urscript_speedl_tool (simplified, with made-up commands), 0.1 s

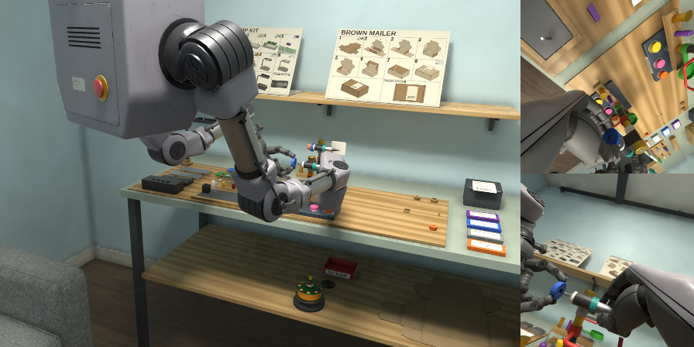R 207 417 1397, -4 42 90, 22 -88 42, 12, tips 15 33 124, 22 60 126, 5 58 125, -12 42 57, -28 40 51. L 112 418 1445, 92 3 -38, 3 -100 -1, 25, tips 15 -24 125, 22 -64 126, 5 -64 125, -12 -42 56, -28 -39 51. Base. Camera 1377, 1 30 95, 100 -2 0

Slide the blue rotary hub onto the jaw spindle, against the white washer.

right: speedl(in_tool([0.000, 0.000, 0.000, 0.00, 0.00, 0.00]), a=5)
right: rq_move(255)
right: set_thumb([0.000, 0.000, 0.000])
right: set_index([0.000, 0.000, 0.000])
right: set_middle([0.000, 0.000, 0.000])
right: set_ring([0.000, 0.000, 0.000])
right: set_little([0.000, 0.000, 0.000])
left: speedl(in_tool([0.013, 0.002, 0.027, -0.12, -0.09, -0.03]), a=5)
left: rq_move(227)
left: set_thumb([0.000, 0.000, 0.000])
left: set_index([0.000, 0.000, 0.000])
left: set_middle([0.000, 0.000, 0.000])
left: set_ring([0.000, 0.000, 0.000])
left: set_little([0.000, 0.000, 0.000])
set_base([0.000, 0.000, 0.00])
